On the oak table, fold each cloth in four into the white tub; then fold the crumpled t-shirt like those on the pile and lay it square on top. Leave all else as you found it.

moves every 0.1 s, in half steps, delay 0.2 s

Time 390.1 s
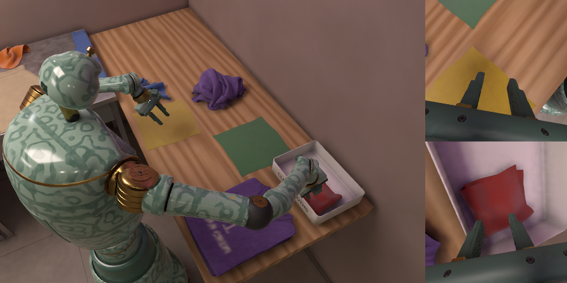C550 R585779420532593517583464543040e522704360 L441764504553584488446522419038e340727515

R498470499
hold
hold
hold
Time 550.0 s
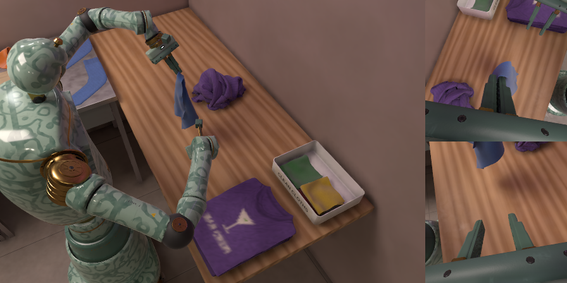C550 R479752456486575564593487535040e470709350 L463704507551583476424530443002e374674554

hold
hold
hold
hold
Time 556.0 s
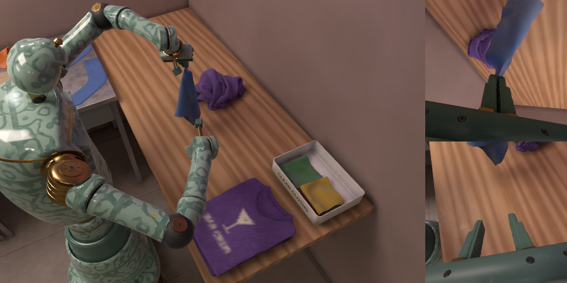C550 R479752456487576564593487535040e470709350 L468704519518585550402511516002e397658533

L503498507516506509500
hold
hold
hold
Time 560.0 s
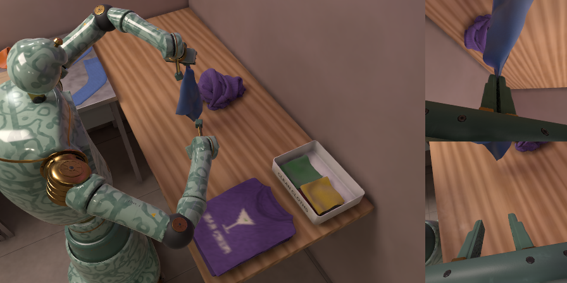C550 R479752456486575564593487535040e470709350 L469704521513579560402500522002e401657528

hold
hold
hold
hold
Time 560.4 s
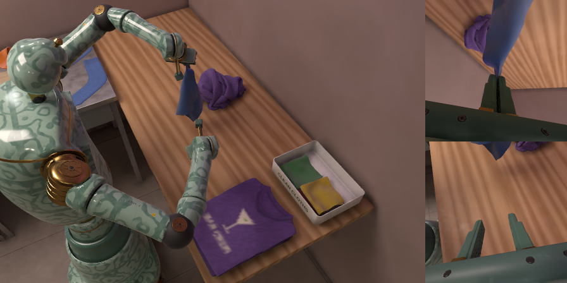C550 R479752456486575564593487535040e470709350 L469704521513579560402500522002e401657528

hold
hold
hold
hold
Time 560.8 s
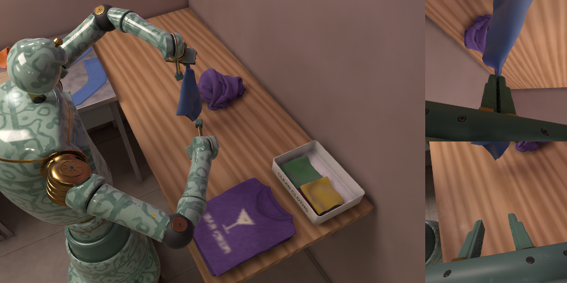C550 R479752456486575564593487535040e470709350 L469704521513579560402500522002e401657528

hold
hold
hold
hold
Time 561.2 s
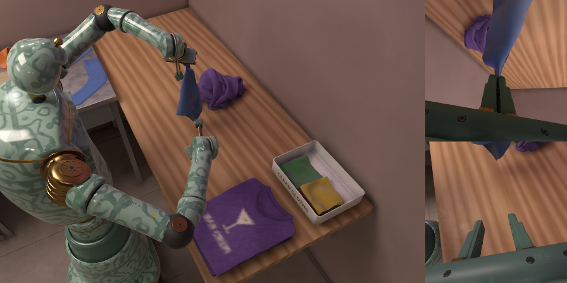C550 R479752456486575564593487535040e470709350 L469704521513579560402500522002e401657528

hold
hold
hold
hold
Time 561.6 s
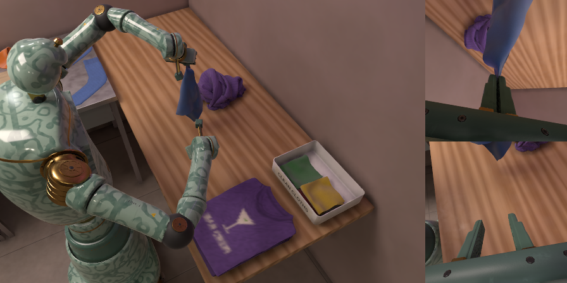C550 R479752456486575564593487535040e470709350 L469704521513579560402500522002e401657528

L498498496500514500500
L497498493500526500500
L497498493500530500500
L496500492500530500500
L497500490500532500500
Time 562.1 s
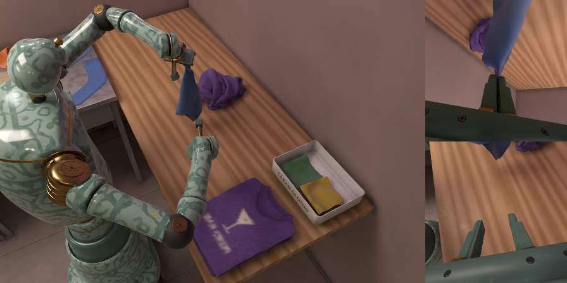C550 R479752456486575564593487535040e470709350 L469703520519579559405500530002e400658530

L497500490500532500500
L496500492500530500500
L496498492500530500500
L497500490500530500500
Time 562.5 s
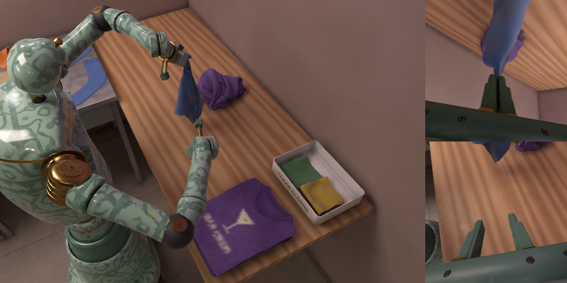C550 R479752456486575564593487535040e470709350 L469704518533579552415500553002e396662536

L497500490500530500500
L495500489500530500500
L495498489500532500500
L495498489500532500500
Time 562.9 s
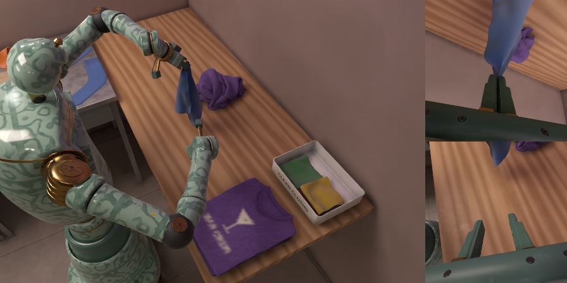C550 R479752456486575564593487535040e470709350 L468704517544579544429500570002e392667541

L495500489500530500500
L497500490500530500500
L497500490500530500500
L499500492500530500500
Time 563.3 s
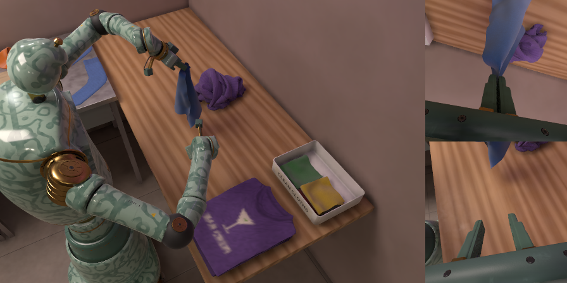C550 R479752456486575564593487535040e470709350 L467704514552579533446500584002e388672546

L499498492500530500500
L499498492500530500500
L497498490498530499500
L496500492498530499500
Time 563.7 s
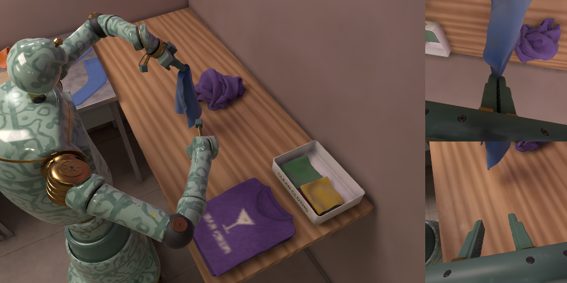C550 R479752456486575564593487535040e470709350 L467704513557579523464499593002e385677549

L496500492500530500500
L497500490500530500500
L497500490500530500500
L496498492500530500500
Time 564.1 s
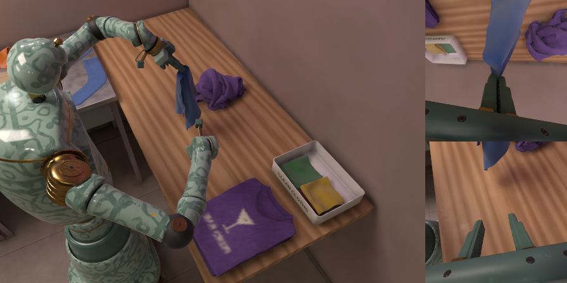C550 R479752456486575564593487535040e470709350 L467704511561579508487500599002e381681552

L496498492500530500500
L497498490500530500500
L495500489500530500500
L494500491500530500500
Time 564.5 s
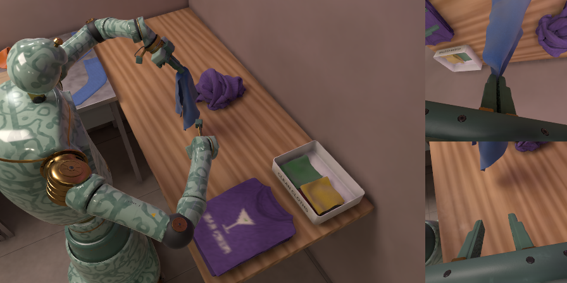C550 R479752456486575564593487535040e470709350 L466704509561579495509499600002e379685553

L495500494497528500500
L498498496498518499500
hold
hold
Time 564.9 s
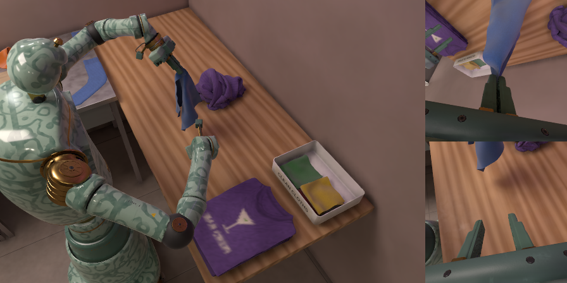C550 R479752456486575564593487535040e470709350 L465704508559579482529500596002e377688554

L498498499
hold
hold
hold
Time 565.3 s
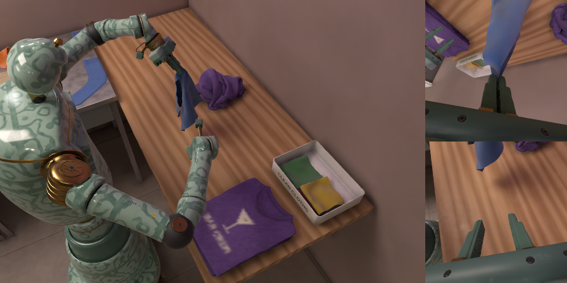C550 R479752456486575564593487535040e470709350 L465704508559578481530500595002e377689554

L497498500
hold
hold
hold
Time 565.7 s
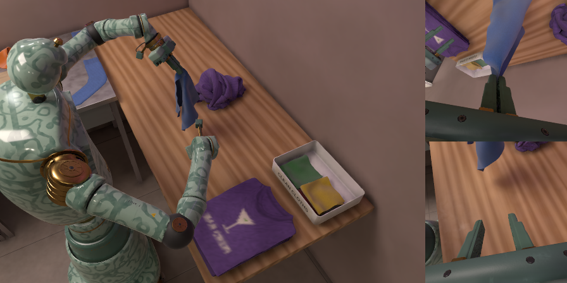C550 R479752456486575564593487535040e470709350 L465704508559578481530500595002e377688554

hold
hold
hold
hold
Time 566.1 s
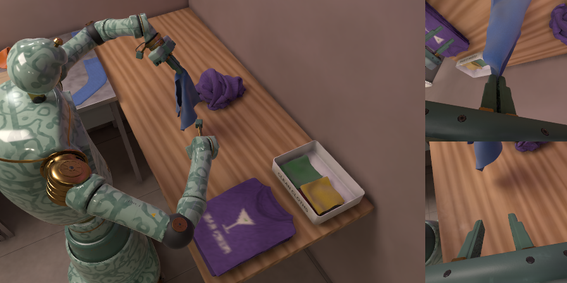C550 R479752456486575564593487535040e470709350 L465704508559578481530500595002e377688554

hold
hold
hold
hold
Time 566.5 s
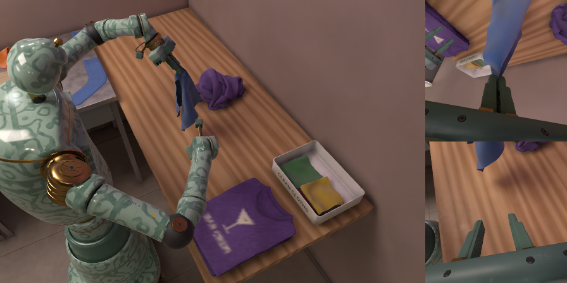C550 R479752456486575564593487535040e470709350 L465704508559578481530500595002e377688554

hold
hold
hold
hold
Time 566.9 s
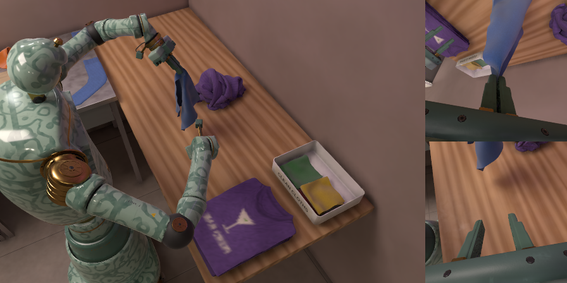C550 R479752456486575564593487535040e470709350 L465704508559578481530500595002e377688554

hold
hold
hold
hold
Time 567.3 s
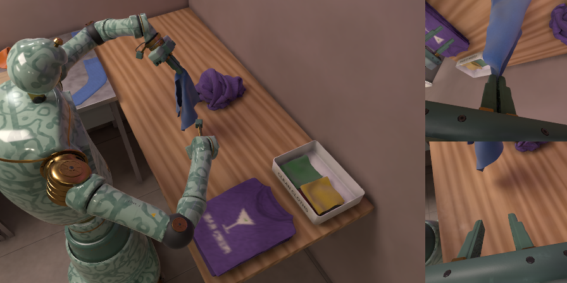C550 R479752456486575564593487535040e470709350 L465704508559578481530500595002e377688554

hold
hold
hold
hold
hold
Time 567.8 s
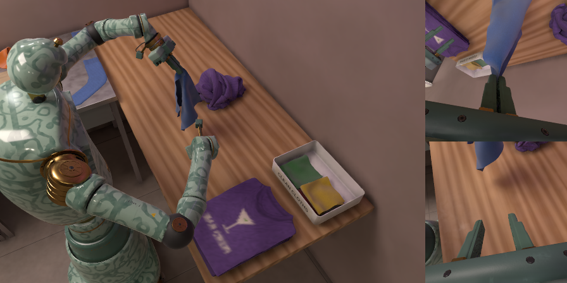C550 R479752456486575564593487535040e470709350 L465704508559578481530500595002e377688554

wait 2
R485500519510504507500
R470502540520506514496
R464502551525508517500
R464500551526508516500
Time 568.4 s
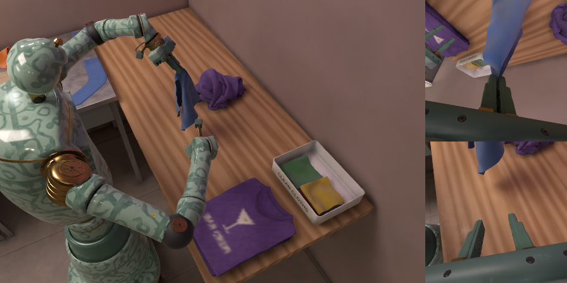C550 R477753458485572568594488533040e470710350 L465704508559578481530500595002e377688554

R466502549526508516500
R465502546526508516496
R467500547525508517500
R467500547526506516500
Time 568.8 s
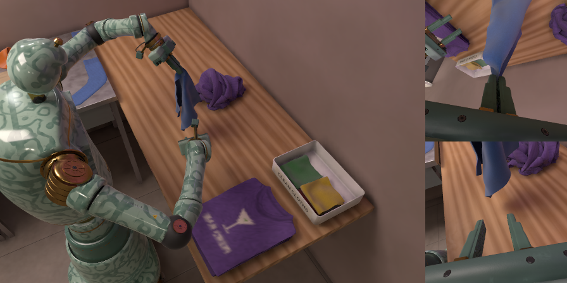C550 R470753469482557580596494526032e468718353 L465704508559578481530500595002e377688554

R471502545526506511500
R476502542526504508497
R479502541525500506500
R479502541527500504500
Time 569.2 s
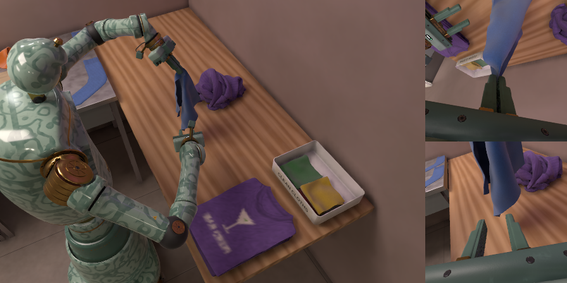C550 R464753478481541589598500521032e465727358 L465704508559578481530500595002e377688554

R479502541527502504500
R479502541525502506497
R477502540525502506500
R479502537524502504500
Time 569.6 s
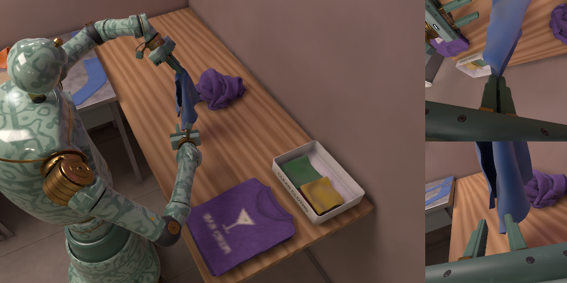C550 R459754488480521596598500521026e458738363 L465704508559578481530500595002e377688554

R487500522515500503500
R495498507506500502500
hold
hold
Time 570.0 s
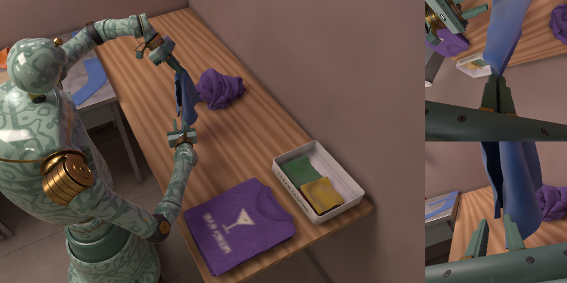C550 R456754494480507598598500520026e448748371 L465704508559578481530500595002e377688554

L498500499
R497500508
R495498518
R493498527e508496523
